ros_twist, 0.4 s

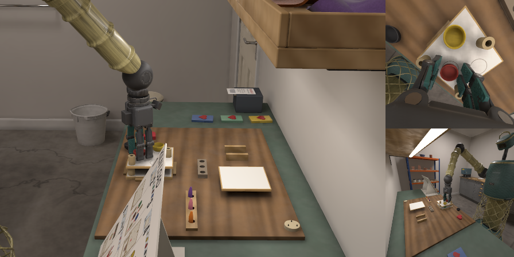R 765 -162 77, 1 0 -100, 49 -87 0, 47. Base. Camera 867 -1416 660, 4 92 -38, 100 -4 2

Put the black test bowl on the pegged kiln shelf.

twist: {linear: {x: -0.001, y: 0.005, z: 0.027}, angular: {x: 0.00, y: 0.00, z: 0.00}}
gripper: {position: 0.050}
cmd_vel: {linear: {x: 0.000, y: 0.000}, angular: {z: 0.000}}
